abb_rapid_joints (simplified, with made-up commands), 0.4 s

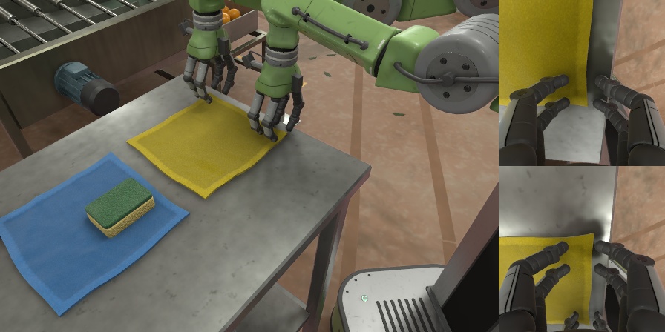R joints 19 6 56 39 140 125 -107, 556 -349 883, 5 5 -100, -71 -70 -7, 35, tips 18 -25 146, 18 26 146, -18 25 146, -18 -26 147. L joints -52 23 42 30 137 117 -124, 424 -221 866, 5 5 -100, -73 -68 -7, 34, tips 18 25 147, 18 -25 147, -18 -25 147, -18 25 146. Torso joints 734. Camera 511 403 1358, -3 -72 -69, -100 7 -2
T_ROB_R: MoveAbsJ [19.4,6.4,56.3,39.1,140.0,124.6,-106.7], v10, fine, tool0;
T_ROB_R: g_MoveTo 34.7;
T_ROB_R: Set_thumb [18.3,-25.2,146.5];
T_ROB_R: Set_index [18.4,25.6,146.3];
T_ROB_R: Set_middle [-18.4,25.4,146.3];
T_ROB_R: Set_ring [-18.4,-25.8,147.0];
T_ROB_L: MoveAbsJ [-52.4,23.0,42.1,30.0,136.8,117.0,-123.9], v10, fine, tool0;
T_ROB_L: g_MoveTo 34.3;
T_ROB_L: Set_thumb [18.4,25.0,146.6];
T_ROB_L: Set_index [18.4,-25.3,146.5];
T_ROB_L: Set_middle [-18.4,-25.3,146.5];
T_ROB_L: Set_ring [-18.4,24.6,146.4];
Set_torso [733.9];

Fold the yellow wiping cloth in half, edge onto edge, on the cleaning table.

T_ROB_R: MoveAbsJ [19.3,7.2,53.3,39.2,142.0,121.4,-105.1], v50, fine, tool0;
T_ROB_R: Set_thumb [18.3,-24.9,146.6];
T_ROB_R: Set_index [18.4,25.5,146.0];
T_ROB_R: Set_middle [-18.4,25.5,146.2];
T_ROB_R: Set_ring [-18.4,-25.2,146.8];
T_ROB_L: MoveAbsJ [-52.5,22.9,41.8,29.9,136.9,116.7,-123.7], v10, fine, tool0;
T_ROB_L: g_MoveTo 34.6;
T_ROB_L: Set_thumb [18.4,25.7,147.0];
T_ROB_L: Set_index [18.4,-25.8,146.6];
T_ROB_L: Set_middle [-18.4,-25.8,146.6];
T_ROB_L: Set_ring [-18.4,27.4,147.4];
